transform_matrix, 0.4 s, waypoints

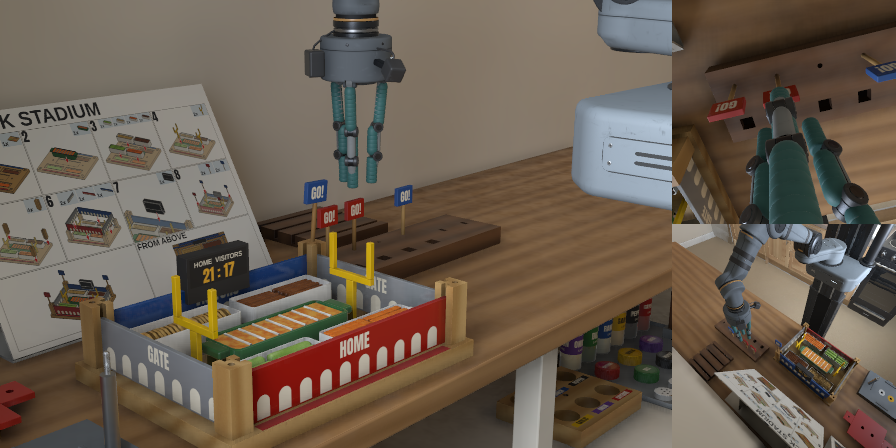R 640 -58 142, 0 -1 -100, 52 -85 1, 30. Base. Camera -331 953 456, 68 -68 -27, -71 -71 0
matrix: 0.852 0.523 0.001 0.640 0.523 -0.852 -0.006 -0.058 -0.002 0.006 -1.000 0.142; gripper: 0.030
base: 0.000 0.000 0.000

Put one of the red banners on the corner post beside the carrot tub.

matrix: 0.852 0.523 -0.008 0.640 0.523 -0.853 -0.006 -0.058 -0.010 0.001 -1.000 0.097
